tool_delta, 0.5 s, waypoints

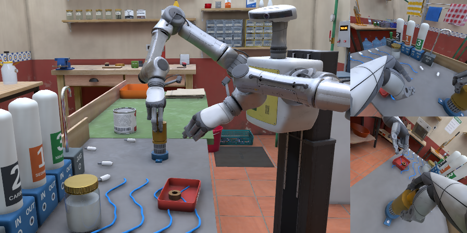R -63 330 1220, 1 100 1, -10 1 -99, 52, tips 13 16 134, 26 84 135, 6 84 135, -11 47 60. L 44 306 1031, -50 72 48, 69 0 72, 7, tips 16 -34 134, 17 -68 135, 7 -47 80, -11 -43 72. Base. Camera 457, 0 23 97, 100 1 0

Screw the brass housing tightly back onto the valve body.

R501499500500499500513t499495500i500507500m500507500r500497506 L501500501500500500499t500500500i500501500m500500500r500500500 B500500500
